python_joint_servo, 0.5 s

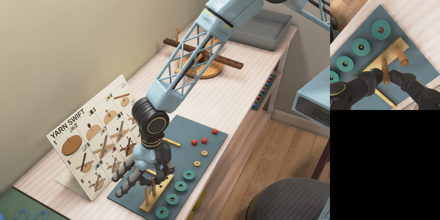R joints -60 52 8 89 -10 39 14, 365 680 105, 0 0 -100, 50 87 0, 6, tips 0 -14 175, 30 114 166, 0 15 177, -30 118 163. Torso joints 581. Base. Camera -171 1125 1006, 55 -52 -65, -69 -73 -1
arm.servo_j([-1.052, 0.915, 0.145, 1.550, -0.182, 0.689, 0.236])
arm.gripper.move(0.006)
arm.move_thumb(0.000, -0.014, 0.175)
arm.move_index(0.030, 0.114, 0.166)
arm.move_middle(0.000, 0.015, 0.177)
arm.move_ring(-0.030, 0.118, 0.163)
torso.move(0.581)
base.move(0.000, 0.000, 0.000)

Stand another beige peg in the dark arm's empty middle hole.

arm.servo_j([-0.995, 0.788, 0.161, 1.645, -0.174, 0.721, 0.194])
arm.gripper.move(0.000)
arm.move_thumb(0.000, 0.010, 0.162)
arm.move_index(0.030, 0.107, 0.171)
arm.move_middle(0.000, -0.024, 0.154)
arm.move_ring(-0.030, 0.109, 0.170)
